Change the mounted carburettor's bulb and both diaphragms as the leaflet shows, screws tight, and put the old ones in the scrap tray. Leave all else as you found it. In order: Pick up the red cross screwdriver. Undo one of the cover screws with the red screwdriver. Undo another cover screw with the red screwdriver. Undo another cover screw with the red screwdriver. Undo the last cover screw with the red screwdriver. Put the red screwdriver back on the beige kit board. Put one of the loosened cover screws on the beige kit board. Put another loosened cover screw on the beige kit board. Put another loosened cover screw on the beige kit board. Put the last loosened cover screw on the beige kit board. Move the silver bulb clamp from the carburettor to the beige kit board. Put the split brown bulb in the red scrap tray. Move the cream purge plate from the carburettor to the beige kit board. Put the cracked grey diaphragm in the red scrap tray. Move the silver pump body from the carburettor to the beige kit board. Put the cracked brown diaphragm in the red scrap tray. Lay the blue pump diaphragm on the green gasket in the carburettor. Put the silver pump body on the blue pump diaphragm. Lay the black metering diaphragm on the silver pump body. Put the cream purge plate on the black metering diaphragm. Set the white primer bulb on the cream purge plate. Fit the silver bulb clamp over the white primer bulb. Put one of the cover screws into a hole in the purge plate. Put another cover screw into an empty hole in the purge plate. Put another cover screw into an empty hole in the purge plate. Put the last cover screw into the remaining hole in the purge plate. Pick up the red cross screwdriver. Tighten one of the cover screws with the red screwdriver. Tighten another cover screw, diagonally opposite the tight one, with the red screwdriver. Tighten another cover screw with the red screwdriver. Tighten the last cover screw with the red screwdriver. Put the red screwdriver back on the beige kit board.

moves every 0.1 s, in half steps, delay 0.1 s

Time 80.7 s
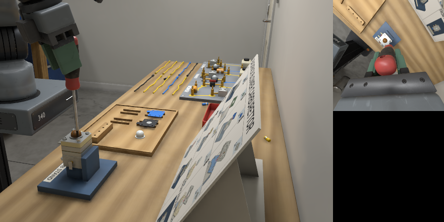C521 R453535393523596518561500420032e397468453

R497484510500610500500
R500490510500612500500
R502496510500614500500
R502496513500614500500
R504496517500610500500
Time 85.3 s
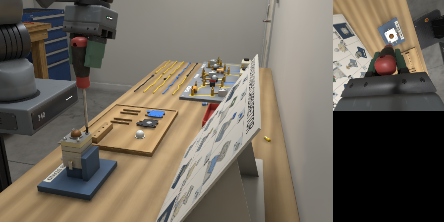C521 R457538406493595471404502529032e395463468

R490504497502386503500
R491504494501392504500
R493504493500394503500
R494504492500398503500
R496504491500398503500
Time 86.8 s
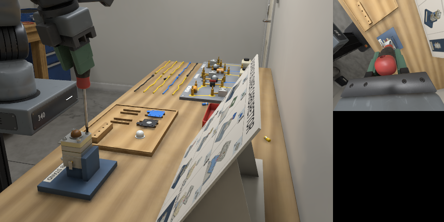C521 R457538401509596528594502465032e402470451

R508504501498380497500
R507502503500388497500
R504494499502428499500
R502486499502478499500
R496484501499544498500
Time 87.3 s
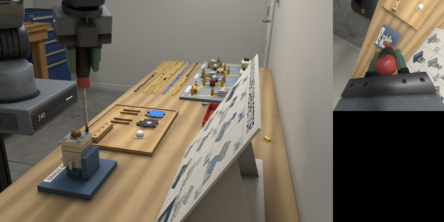C521 R458538401485596525587501549032e408473449

R493490500500594500500
R490498500500618500500
R492500499500620500500
R492498503500620500500
R492498506500622500500
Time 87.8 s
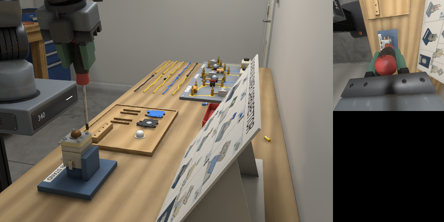C521 R456536401511596527593500463032e399468454

R493498507501622502500
R496498508501622502500
R499500508500620500500
R499500508500620500500
R500498510500616500500
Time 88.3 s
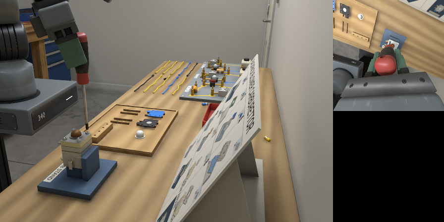C521 R455536403529596503510500400032e390463466

R503498508500610500500
R505500507500606500500
R505500504502602499500
R505500504502602499500
R505500504500604500500
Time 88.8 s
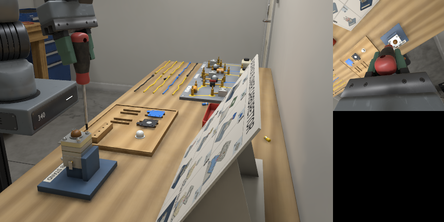C521 R456536405520595478423501436032e388462472

R508500504500608500500
R510498500500614500500
R509500499500618500500
R508500497500622500500
R507500495500622500500
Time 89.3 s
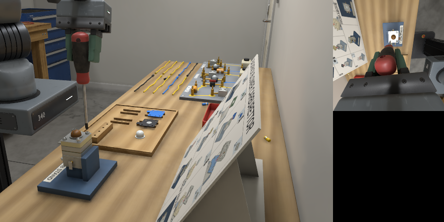C521 R458536405491596472405500531032e398464466

R505500494499622498500
R505502494499616498500
R504502495500588500500
R502506496500552500500
R500510500
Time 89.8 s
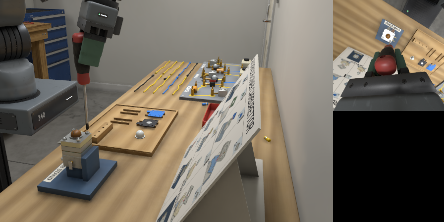C521 R459536404473596491469500595032e408469458

R498514501500500500500
R498510501500472500500
R500504503500452500500
R500504503500460500500
hold
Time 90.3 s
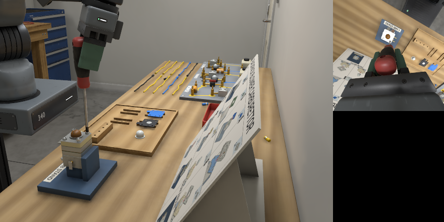C521 R459538404475596486454501589032e406468460

hold
hold
R496504505500452500500
R491504509500404500500
R489504508502382499500
